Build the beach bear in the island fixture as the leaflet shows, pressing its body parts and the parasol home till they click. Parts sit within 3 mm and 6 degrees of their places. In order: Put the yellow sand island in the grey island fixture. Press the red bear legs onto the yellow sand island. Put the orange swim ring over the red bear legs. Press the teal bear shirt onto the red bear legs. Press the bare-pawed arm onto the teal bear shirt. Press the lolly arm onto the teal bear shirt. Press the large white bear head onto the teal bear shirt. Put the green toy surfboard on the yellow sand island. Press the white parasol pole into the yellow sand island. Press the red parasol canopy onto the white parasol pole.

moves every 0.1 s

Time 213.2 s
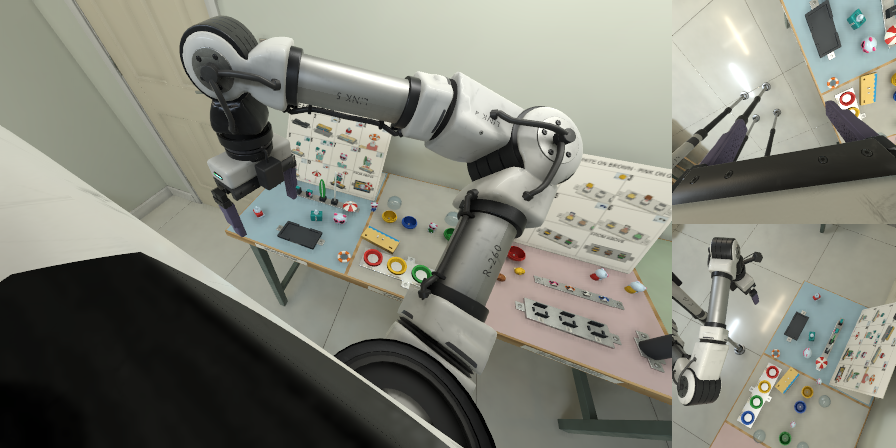C550 R467576321496600500561502579110e557540312 E532550

hold
E491498
E472494
E452490
E446490
E460492
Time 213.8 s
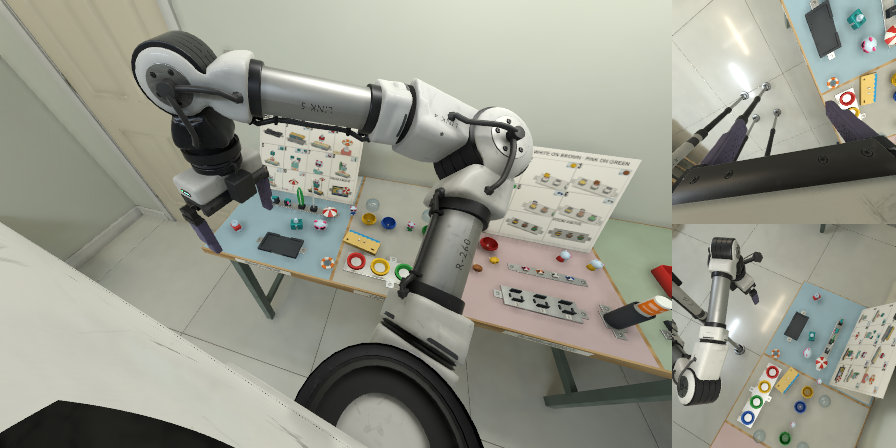C548 R454576315496600500549502587110e544541319 E523548

hold
hold
hold
hold
hold
hold
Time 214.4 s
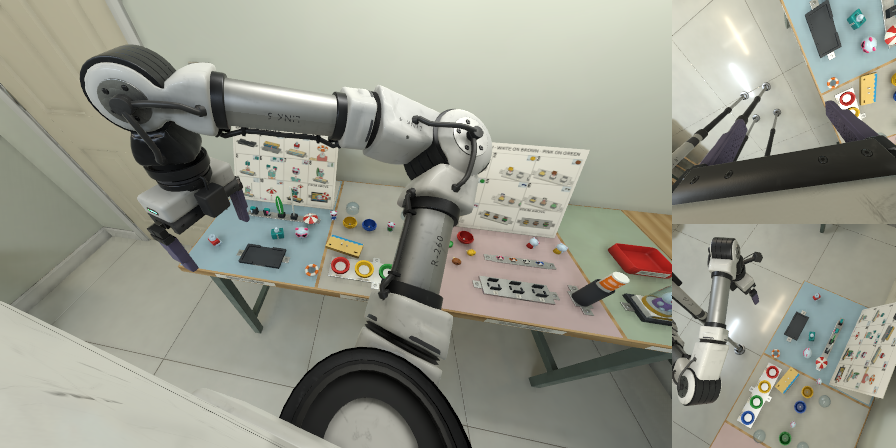C547 R448577311496600500542502591110e537541322 E519547

R507507506501500502500
R515516513502500503494
R524525520502500505500
R529530524503499506489
R532533527503499507500
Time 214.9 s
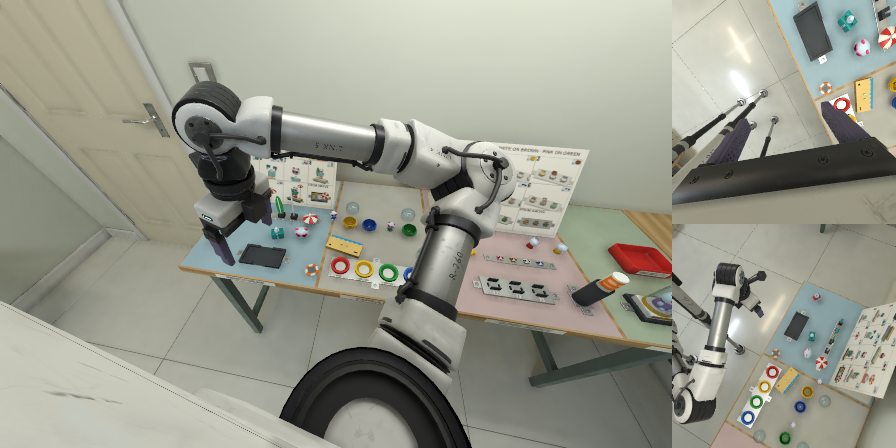C547 R458587320489599503541502591099e550551320 E519547

R533533528504500507496
R532534528504500507500
R532534528504500507496
R533534529504499508500
R533533529504499508495
